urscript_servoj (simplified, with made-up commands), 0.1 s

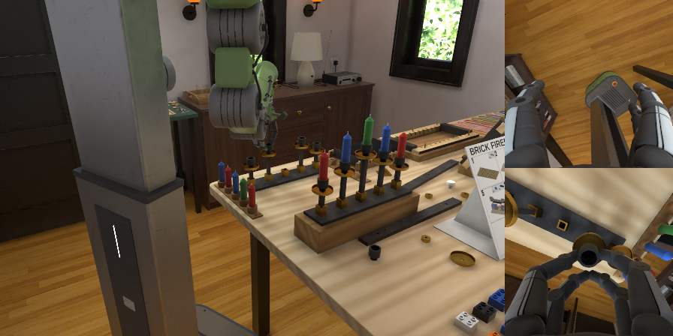R joints -25 -14 65 61 124 143 -34, 452 -23 150, 1 1 -100, -100 -4 -1, 23, tips 18 -19 146, 18 20 146, -18 5 145, -18 -5 145. L joints 80 -45 65 91 57 -144 112, 128 465 127, 0 0 -100, 70 -71 0, 126, tips 18 74 147, 18 -74 147, -18 -74 147, -18 74 147. Torso joints 742. Base. Camera -593 -709 599, 75 53 -40, 57 -82 -2
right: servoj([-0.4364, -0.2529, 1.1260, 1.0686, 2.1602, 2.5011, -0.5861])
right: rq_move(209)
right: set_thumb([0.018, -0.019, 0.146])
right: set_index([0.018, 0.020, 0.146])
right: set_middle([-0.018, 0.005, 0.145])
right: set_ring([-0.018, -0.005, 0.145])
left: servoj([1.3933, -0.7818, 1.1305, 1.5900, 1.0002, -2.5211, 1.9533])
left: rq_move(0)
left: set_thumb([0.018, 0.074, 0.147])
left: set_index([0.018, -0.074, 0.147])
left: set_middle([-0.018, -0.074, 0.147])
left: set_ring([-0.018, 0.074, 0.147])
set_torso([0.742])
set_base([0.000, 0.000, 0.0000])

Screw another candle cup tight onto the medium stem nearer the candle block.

right: servoj([-0.4270, -0.1805, 1.0095, 1.1410, 2.1112, 2.5566, -0.1260])
right: rq_move(239)
right: set_thumb([0.018, -0.001, 0.139])
right: set_index([0.018, -0.006, 0.135])
right: set_middle([-0.018, -0.017, 0.132])
right: set_ring([-0.018, 0.018, 0.132])
set_base([0.000, 0.000, -0.0003])
